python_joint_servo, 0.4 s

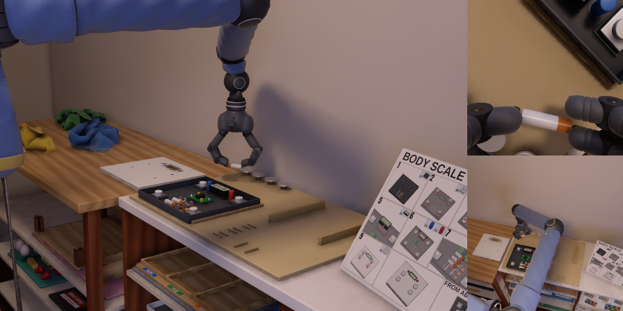R joints 95 9 -114 74 -67 10 25, 876 41 71, 1 2 -100, -66 76 1, 38, tips 0 -31 159, 15 26 159, -15 32 161. Torso joints 803. Base. Camera -240 -1405 588, 59 77 -26, 80 -61 2
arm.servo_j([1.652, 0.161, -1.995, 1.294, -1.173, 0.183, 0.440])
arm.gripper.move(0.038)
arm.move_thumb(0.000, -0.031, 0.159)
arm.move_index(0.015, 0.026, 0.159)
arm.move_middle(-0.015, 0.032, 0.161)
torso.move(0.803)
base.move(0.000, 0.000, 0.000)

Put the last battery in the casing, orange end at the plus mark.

arm.servo_j([1.725, 0.217, -2.090, 1.511, -1.080, 0.173, -0.090])
arm.gripper.move(0.023)
arm.move_thumb(0.000, -0.027, 0.157)
arm.move_middle(-0.015, 0.027, 0.159)
torso.move(0.804)
